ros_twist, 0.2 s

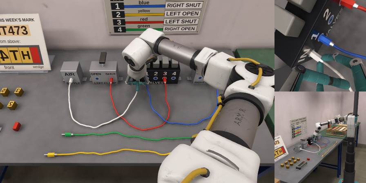R 654 -261 903, 39 -5 -92, -91 13 -39, 35, tips 0 53 154, 9 5 201, -8 4 199. Base. Camera 40 -193 1594, 62 -7 -78, -13 -99 -2

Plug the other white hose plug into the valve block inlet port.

twist: {linear: {x: 0.000, y: 0.000, z: 0.000}, angular: {x: 0.00, y: 0.00, z: 0.00}}
gripper: {position: 0.032}
thumb: {thumb_x: 0.000, thumb_y: 0.000, thumb_z: 0.000}
index: {index_x: 0.002, index_y: 0.020, index_z: 0.006}
middle: {middle_x: 0.002, middle_y: 0.020, middle_z: 0.006}
cmd_vel: {linear: {x: 0.001, y: -0.001}, angular: {z: 0.00}}
